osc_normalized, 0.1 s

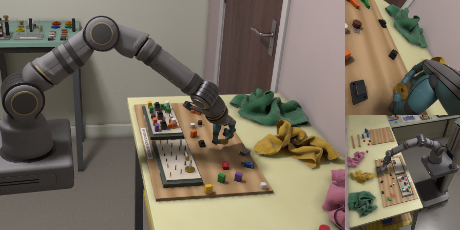R 623 -15 29, 0 0 -100, 90 44 0, 13, tips 15 21 91, 14 56 92, 5 37 53. Base. Camera 169 -1134 676, 23 88 -43, 97 -23 4

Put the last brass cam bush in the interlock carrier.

[-0.057, 0.005, 0.078, 0.001, -0.001, 0.030, 1.00, 0.000, 0.000, 0.000, 0.000, 0.000, 0.000, 0.000, 0.000, 0.000, 0.000, 0.000, 0.000]
